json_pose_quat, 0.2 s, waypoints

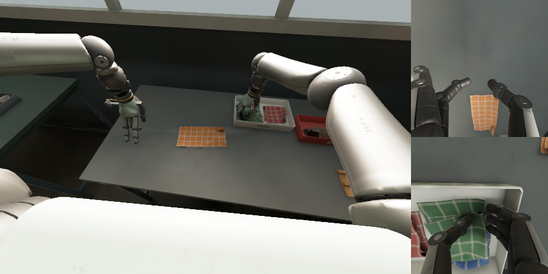R 692 -170 854, 0 6 -100, -4 100 6, 26, tips 0 -23 145, 23 21 146, 0 21 147, -23 21 147. L 501 334 954, 1 0 -100, 100 -4 1, 30, tips 0 25 145, 23 -95 136, 0 -23 147, -23 -102 129. Base. Head 5 56. Camera 127 7 1443, 55 5 -83, 9 -100 0
{"right": {"position": [0.692, -0.170, 0.854], "rotation": [0.003, -0.021, 0.999, 0.030], "gripper": 0.026, "thumb": [0.000, -0.023, 0.145], "index": [0.023, 0.021, 0.146], "middle": [0.000, 0.021, 0.147], "ring": [-0.023, 0.021, 0.147]}, "left": {"position": [0.501, 0.334, 0.954], "rotation": [0.005, 0.722, 0.692, 0.003], "gripper": 0.030, "thumb": [0.000, 0.025, 0.145], "index": [0.023, -0.095, 0.136], "middle": [0.000, -0.023, 0.147], "ring": [-0.023, -0.102, 0.129]}, "base": [0.000, 0.000, 0.000], "head": [0.086, 0.978]}

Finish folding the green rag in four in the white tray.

{"right": {"position": [0.692, -0.168, 0.853], "gripper": 0.018, "thumb": [0.000, -0.017, 0.145], "index": [0.023, 0.016, 0.146], "middle": [0.000, 0.016, 0.147], "ring": [-0.023, 0.016, 0.147]}, "left": {"index": [0.023, -0.100, 0.132], "ring": [-0.023, -0.103, 0.129]}}
